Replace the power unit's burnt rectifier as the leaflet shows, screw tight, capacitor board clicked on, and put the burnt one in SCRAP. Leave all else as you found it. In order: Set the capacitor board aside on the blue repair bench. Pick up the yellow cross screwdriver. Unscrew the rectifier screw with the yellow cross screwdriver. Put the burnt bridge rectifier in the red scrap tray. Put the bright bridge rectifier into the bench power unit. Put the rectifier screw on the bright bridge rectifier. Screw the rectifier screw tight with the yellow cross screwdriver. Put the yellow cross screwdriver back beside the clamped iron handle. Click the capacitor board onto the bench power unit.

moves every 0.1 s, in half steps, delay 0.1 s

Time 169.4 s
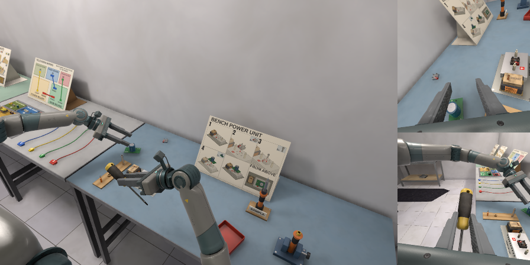C535 R442665405415542533544519588026e528697330 L421699505583555507495521402057e302646444

L502422361539558496500
L501424360540560495500
L501422360540560492500
L501422360541558489500
L501422360541558489500e469492485
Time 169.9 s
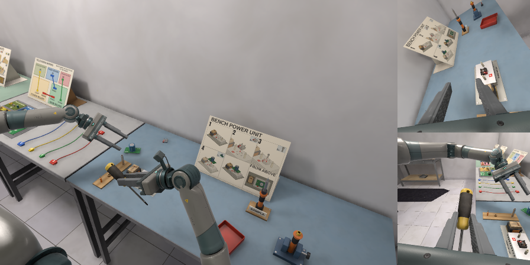C535 R442665405415542533544519588026e528697330 L422686482584553492465543417057e294643441

L499422361541558486500e473490487
L501422360541558486500e482488492
L499422361541556483500e486488493
L499422361540556482500
L499424361538554480500
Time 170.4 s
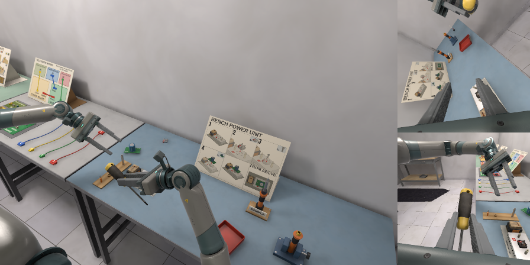C535 R442665405415542533544519588026e528697330 L421671456583550475445566450057e288641438

L498424359540554479500
L499424361539554477500
L502430367536550477500
L507438376531546478500e516494510
L514458393526538481500
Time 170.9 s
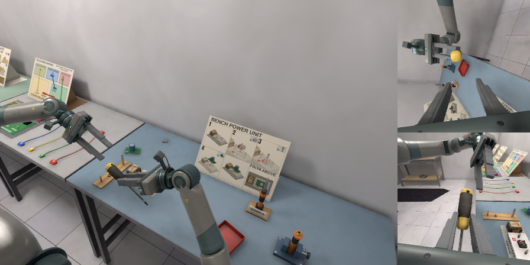C535 R442665405415542533544519588026e528697331 L421657430578548460444582489057e287640437

L519474415520528486500
L522490439
L521498463
hold
hold
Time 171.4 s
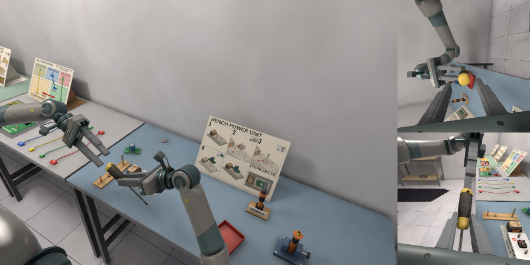C535 R442665405415542533544519588026e528697330 L425654416575547453450587506057e291639440

hold
L499500496
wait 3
L500498497
L502500496
L505500493
L509504489
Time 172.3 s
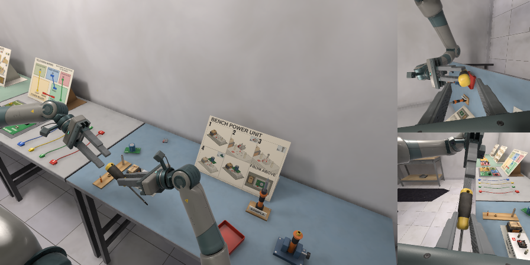C535 R442665405415542533544519588026e528697330 L425654415575546453451587506057e292639440

L516510481
L525516476
L532520473
L538522470
L542524469e540502519
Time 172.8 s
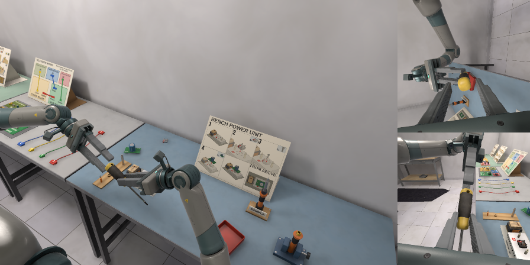C535 R442665405415542533544519588026e528697330 L430657412575546453450587506057e296640442

L543524471
L541524470
L534518476
L526512481
hold
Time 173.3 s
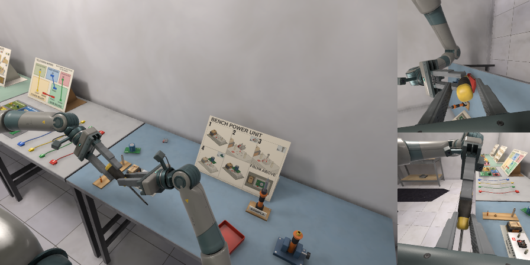C535 R442665405415542533544519588026e528698331 L438662407575546453450587506057e303640445

L508502493
hold
hold
hold
L500498497500500500460
L499500496500500500460
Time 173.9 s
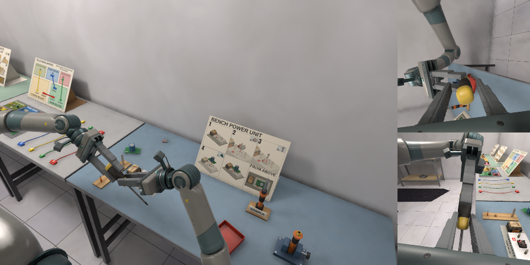C535 R442665405415542533544519588026e528698331 L439662406575546453450587506057e304640445

L497500497500500500460
L500496497500500500490
L500496497500500500490
L500496497502500499490
hold
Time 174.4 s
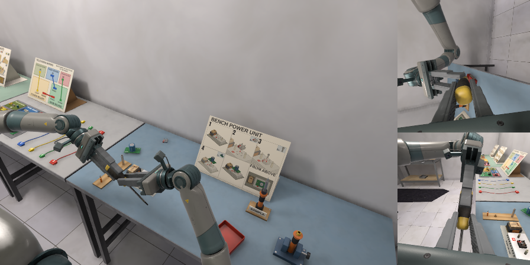C535 R442665405415541533544519588026e528698331 L439662406575547453450586506029e304640445

hold
hold
hold
L500498497499500498500
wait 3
R497500497500500500528
hold
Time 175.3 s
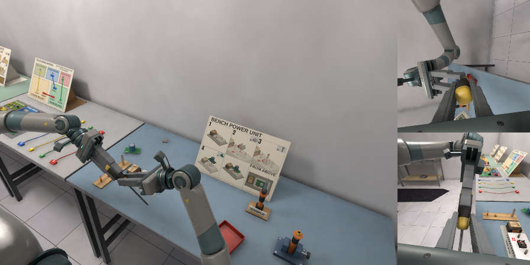C535 R442665405415541533544519588026e528698331 L439663406575546453450587506029e304641445

hold
R499498498
R502496499 L499498498
R507490496 L497496500
R516480494 L493494501
R528466489 L488492505
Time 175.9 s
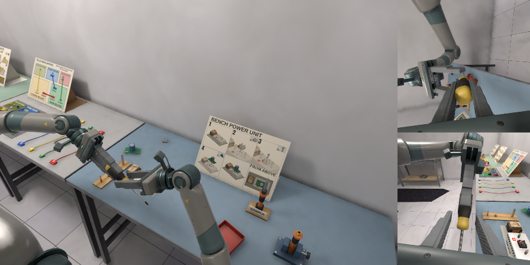C535 R443665405415541533544519588054e529697331 L439662406575546453451587506029e304641445

R539458490 L485490510503500500500
R549456495502500499500 L486490517505502503500
R553472510502500496500 L490496532511504509500
R553496531502500493500 L499504548519506516500
R553526555502502490500 L510514567528508523500
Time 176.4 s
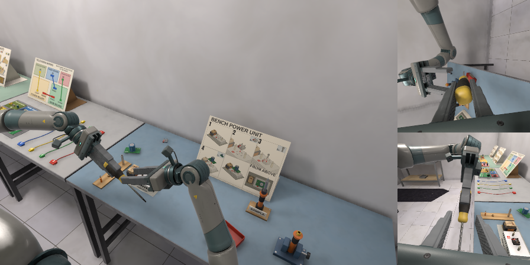C535 R451658405416542534544518588054e533692330 L436661410574550454448585509029e303639445

R549556576504502489500 L520520585536510533500e579438524
R548576590502502487500 L527526596541512539500e599426526
R546588597504502486500 L530526603544514542500e613424524
R542590601504502486493 L529528604545516543500e622428519
R532594602504504483500 L527526606545516543500e624430512
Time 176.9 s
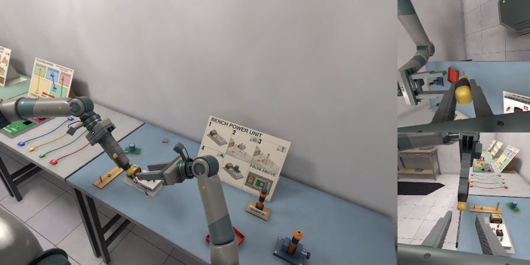C535 R461670420419547535545513588054e530693335 L441666427556574463433567533029e321626450

R520596604504504483500 L526526604544518542500e629434506
R510596604504504483500 L525522605542518543500
R500596605504504483500 L523522604541520544500
R493598606504504483500 L522520602538520544500
R488598603504504483500 L521520598536520543500
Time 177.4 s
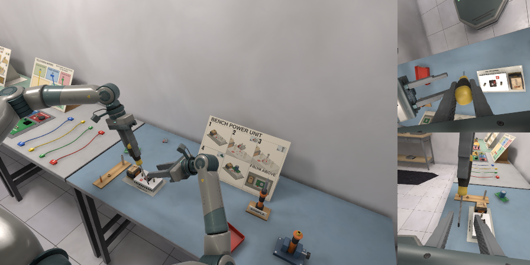C535 R464687439424553536547507588047e524695342 L446671446531593479425538554029e340617450

R485596597504504483500 L518518592534518542500
R481590585504502486500 L515518579528516536500
R476584571504502489500 L511520559522512529500
R473574552 L507520539516508518500
R470564536 L503520521
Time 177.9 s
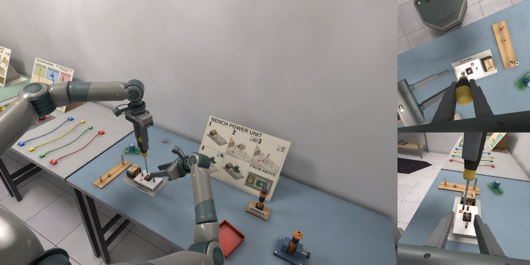C535 R461707458429560538548501588047e514697353 L450676464503600497427504568029e366611446

R474550522e466518513 L499518508
R479536513500502497500e474516509 L498514501
R487522506
L499504498
hold
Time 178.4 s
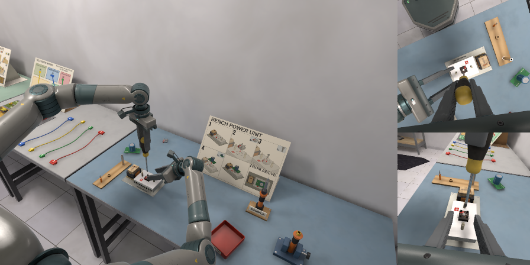C535 R457715462431561539549500587047e510700355 L450679466500600500428500569029e367612446

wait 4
R496496498 L496498498
hold
hold
hold
L497498497
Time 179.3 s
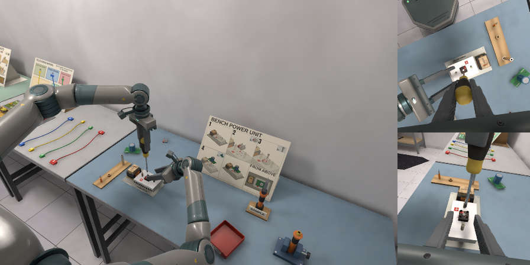C535 R457716462431561539549500587047e510700355 L450679466500600500428500569029e367612446

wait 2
L499500498
L499504498
L499510498
L500516497
L500520497
R499498498 L502520499
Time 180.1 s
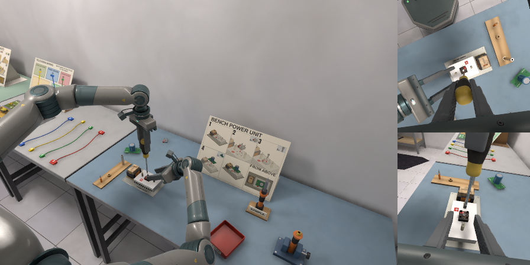C535 R457716462431561539549500587047e510700355 L450681466500600500428500569029e367613446

L502516499
L502512499
hold
hold
hold
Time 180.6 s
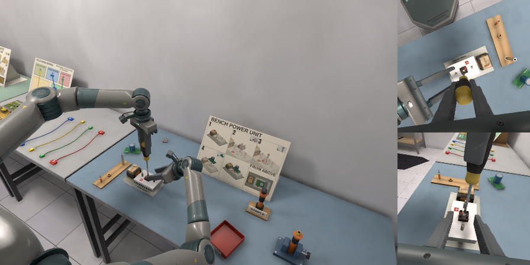C535 R457716462431561539549500587047e510700355 L451684466500600500428500569029e367615446

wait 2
L497500497
L497502497498500501500
L496506498
L496508498497500500500
L496510498
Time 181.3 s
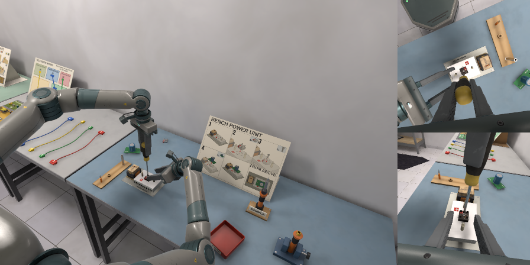C535 R457716462431561539549500587047e510700355 L451685466500600499428500569029e368616446

L499508498
L499506498
L499504498
L497504497
hold
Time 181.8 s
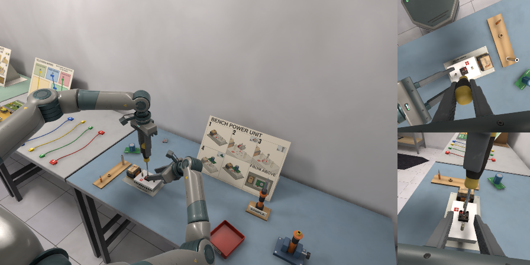C535 R457716462431561539549500587047e510700355 L451687466500600499428501569029e367617447

hold
L497502497500490500500e509496498
L497504497498474501500e509500498
L499504498498436501500
L499504498498398501500
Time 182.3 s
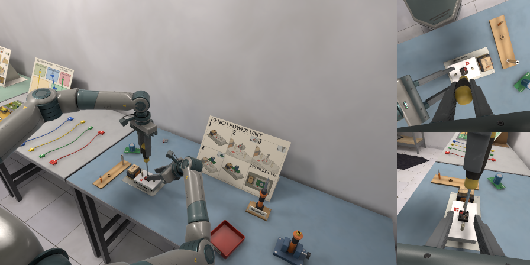C535 R457716462431561539549500587047e510700355 L451687466500600499423501564029e367616447

L499504498500368500500
L497504497500352500500e505486496
L497504497500346500500
L499504498500346500500
L499504498500344500500
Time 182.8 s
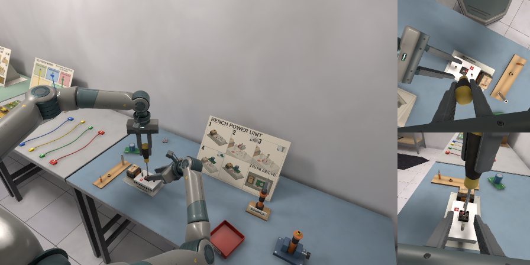C535 R457716462431561539549500587047e510700355 L451687466501600499402501481029e367614446

L499504498500344500500
L497504500500344500500e508482493
L497504500500344500500
L497504500500344500500
L497504500500344500500
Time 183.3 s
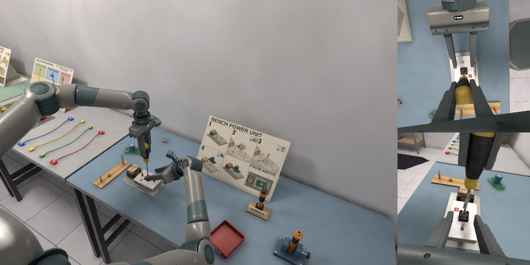C535 R457716462431561539549500587047e510700355 L451687466501600500476500403029e368609445

L497504500501344502500e516478488
L497504500501344502500
L497504500501344502500
L496504498501344502500
L496504498501344502500
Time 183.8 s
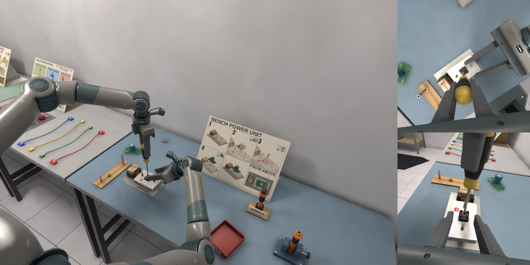C535 R457716462431561539549500587047e510700355 L451687466501600501564500423029e369605443

L496504498501344502500e524476485
L496504498500344503500
L496504498500344503500
L496504498500344503500
L496502498498344501500e528476481
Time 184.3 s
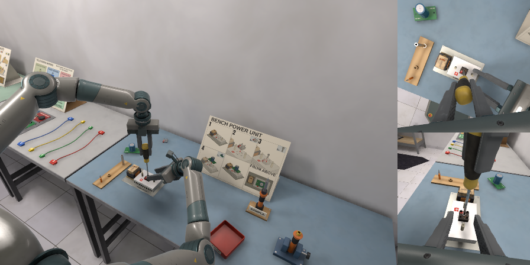C535 R457716462431561539549500587047e510700355 L451687466500600501599500515029e371599440

L496500498498344501500
L497498497498352501500
L497494497500390503500
L497488497500438503500
L497484497500488503500
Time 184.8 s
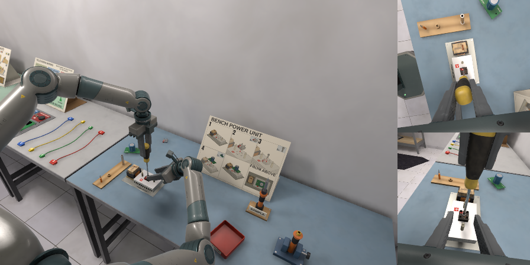C535 R457716462431561539549500587047e510700355 L451687466499600500544501590029e375592436

L497480497500526500500
L497486497500572500500
L496490498500612500500
L497496500500640500500
L499498498500652500500
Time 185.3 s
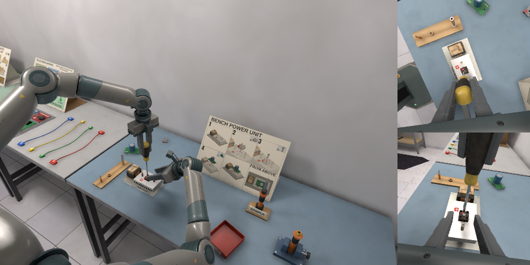C535 R457716462431561539549500587047e510700355 L451684466498600500580501560029e374594438

L499498498500658500500
L499498498500660500500e489536518
L499498498500660500500
L499498498499660498500
L499498498499660498500
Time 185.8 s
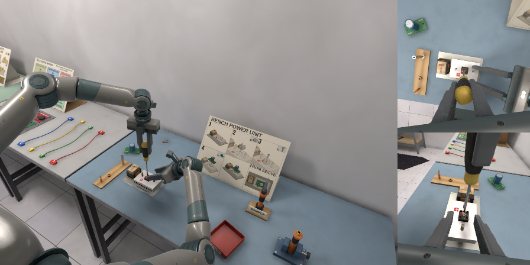C535 R457716462431561539549500587047e510700355 L451685466499600501591501459029e371601441

L499498498499660498500e490534513
L499498498502660499500
L499498498502660499500
L497498497500662500500
L497498497500662500500
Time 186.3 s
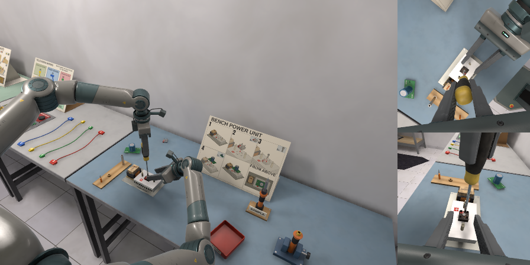C535 R457716462431561539549500587047e510700355 L451685466501600501519501402029e368605443

L497498497500662500500e502530509
L497498497500660500500
L497498497500660500500
L499496498500660500500
L499498498500662500500
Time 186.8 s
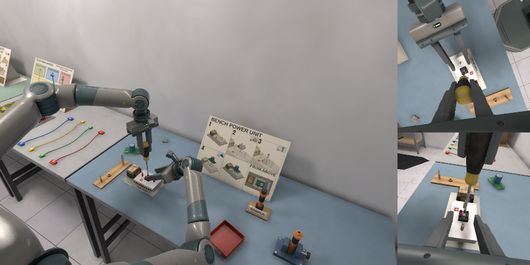C535 R457716462431561539549500587047e510700355 L451685466501600500422501437029e367610445

L499498498500662500500e510524502
L497498497500662500500
L497498497500654500500
L497498497500614500500
hold
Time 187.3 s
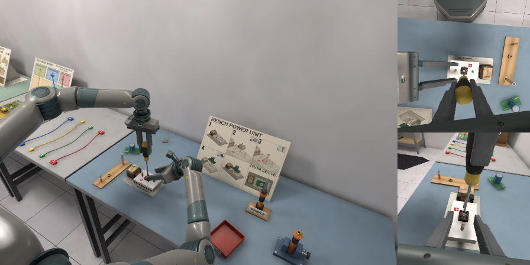C535 R457716462431561539549500587047e510700355 L451685466500600498410501544029e367615446

hold
hold
L497498497500504500500
hold
hold
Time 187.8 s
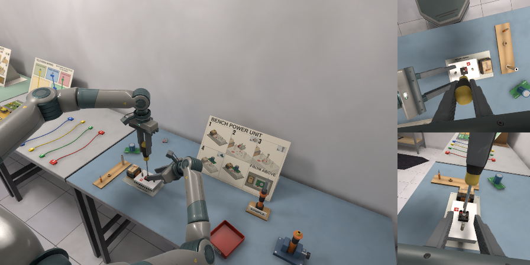C535 R457716462431561539549500587047e510700355 L451685466500600498417501555029e367616446

hold
L499500498502500499500
L499506498
L499512498503500500500
L499516498
L499512498500490500500
L499506498500474500500
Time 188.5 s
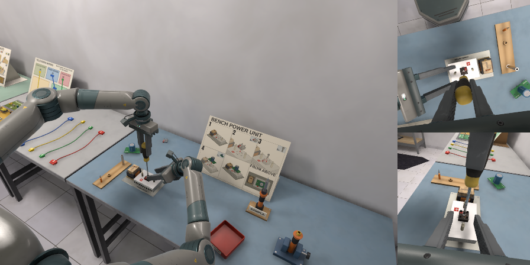C535 R457716462431561539549500587047e510700355 L451687466500600499417501555029e367617447

L499502498500436500500
L499502498500398500500e506494498
L499502498500368500500
L497502500500352500500
L497502500500346500500e505486496
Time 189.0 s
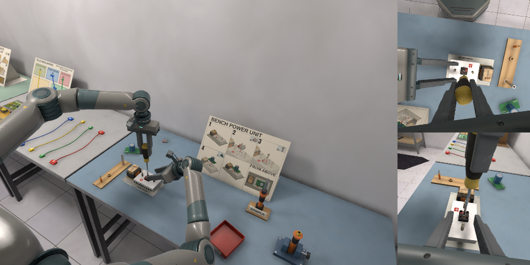C535 R457716462431561539549500587047e510700355 L451687466500600499400500505029e367615446

L497502500500344500500
L497502500500344500500
L497502497501344502500
L497502497501342502500e511476491
L496502498501340502500
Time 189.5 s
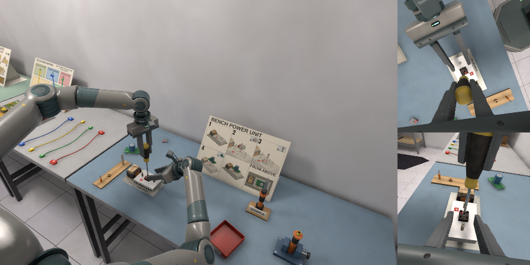C535 R457716462431561539549500587047e510700355 L451687466501600500445500417029e368611445

L496502498501338502500
L497502500501336502500
L497502500501336502500
L496502498498336501500
L496502498500336500500e521474487
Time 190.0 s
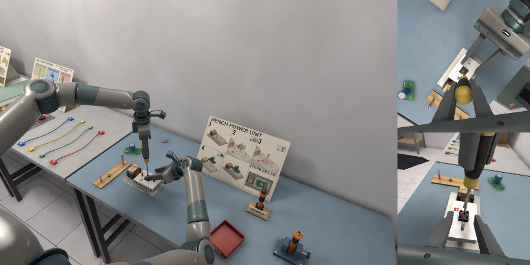C535 R457716462431561539549500587047e510700355 L451687466501600501547500412029e369606444

L496502498500336500500
L497502497500336503500
L497502497500336503500
L497502497498336501500
L497502497498336501500
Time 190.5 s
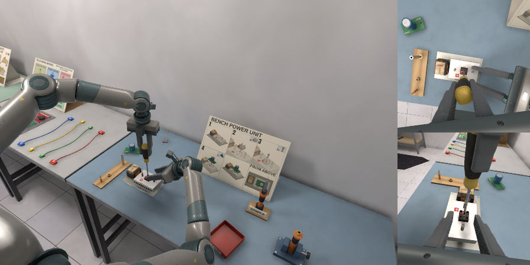C535 R457716462431561539549500587047e510700355 L451687466500600501600500501029e371599441

L497500497498336501500
L497498497498336501500e527472479
L497494497498366501500
L499488496500414500500
L497484497500468500500
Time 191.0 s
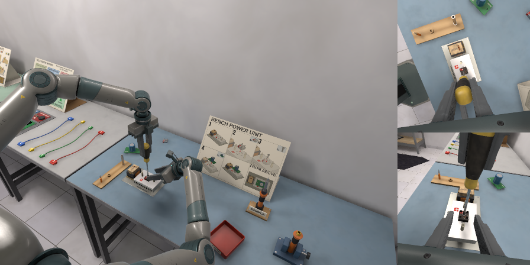C535 R457716462431561539549500587047e510700355 L451687466500600500550501586029e374593437

L497480497500508500500
L499484498500554500500
L497490500500596500500
L499496498500630500500
L497498500500650500500
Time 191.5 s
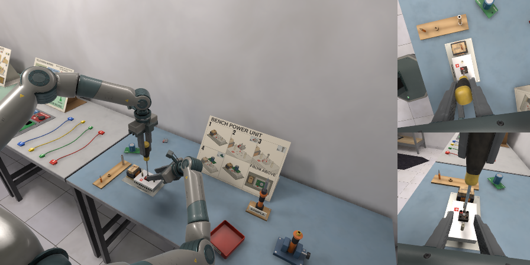C535 R457716462431561539549500587047e510700355 L451684466499600500562501579029e374594438

L497496500502656499500
L497498497500660500500
L497496497502660499500e492532515
L497498497500660500500
L499498498500660500500
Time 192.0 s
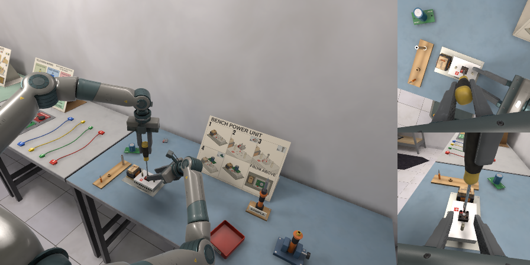C535 R457716462431561539549500587047e510700355 L451684466499600500597501478029e370601442

L499498498500660500500
L497498500500660500500
L497498500500662500500
L497498497500662500500e498530510
L497498497500662500500
